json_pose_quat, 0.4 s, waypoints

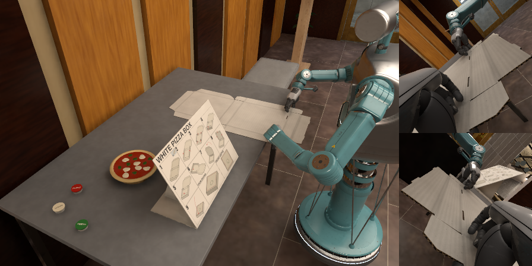R 405 -147 -8, 6 31 -95, 22 92 31, 29, tips 16 16 107, 16 77 108, 6 43 74. L 407 144 -8, 6 -30 -95, -22 92 -31, 28, tips 16 -17 107, 16 -77 108, 6 -44 75. Base. Camera 206 1326 885, 37 -72 -59, -89 -45 -2
{"right": {"position": [0.405, -0.147, -0.008], "rotation": [0.014, 0.115, 0.981, 0.158], "gripper": 0.029, "thumb": [0.016, 0.016, 0.107], "index": [0.016, 0.077, 0.108], "middle": [0.006, 0.043, 0.074]}, "left": {"position": [0.407, 0.144, -0.008], "rotation": [0.014, -0.115, 0.981, -0.156], "gripper": 0.028, "thumb": [0.016, -0.017, 0.107], "index": [0.016, -0.077, 0.108], "middle": [0.006, -0.044, 0.075]}, "base": [0.000, 0.000, 0.000]}

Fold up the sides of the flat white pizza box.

{"right": {"position": [0.408, -0.146, -0.001], "rotation": [-0.001, 0.166, 0.986, 0.012], "thumb": [0.017, 0.016, 0.106], "index": [0.016, 0.078, 0.108], "middle": [0.006, 0.043, 0.075]}, "left": {"position": [0.410, 0.144, -0.001], "rotation": [0.000, -0.166, 0.986, -0.012], "gripper": 0.029, "thumb": [0.016, -0.017, 0.106], "index": [0.015, -0.077, 0.108]}}
